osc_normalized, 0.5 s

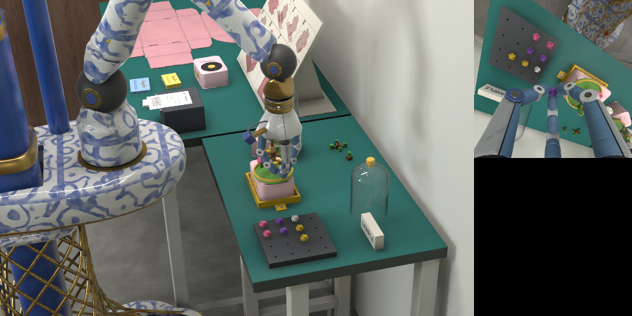R 415 -194 130, 0 0 -100, -1 100 0, 12, tips 0 -14 147, 12 7 147, -12 7 147. Base. Camera 88 -1597 1053, 14 84 -53, 98 -19 -5

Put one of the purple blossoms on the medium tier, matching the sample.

[0.081, 0.526, 0.283, 0.000, 0.000, 0.000, 1.00, 0.000, 0.000, 0.000, 0.000, 0.000, 0.000, 0.000, 0.000, 0.000, 0.000, 0.000, 0.000]
